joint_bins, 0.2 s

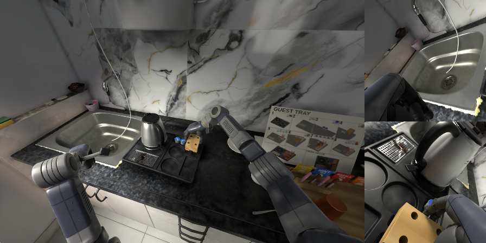R joints 8 70 -51 34 78 -73 -59, 656 -46 927, -1 0 -100, 30 95 0, 64, tips 15 6 124, 24 85 125, 7 86 125, -10 42 56, -22 41 51. L joints 17 19 13 124 -4 -91 -2, 443 396 1005, 21 13 -97, -83 -50 -25, 0, tips 21 -44 80, 17 -48 125, 6 -44 74, -10 -40 66, -22 -39 60. Torso joints 598. Base. Camera 122 5 1473, 79 2 -61, 3 -100 0

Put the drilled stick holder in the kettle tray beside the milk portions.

125 127 129 123 128 131 124 130 128 128 128 128 128 128 128 128 128 128 128 128 128 128 128 128 128 128 128 128 128 128 0 128 128 128 128 128 128 128 128 128 128 128 128 128 128 128 128 128 128 128
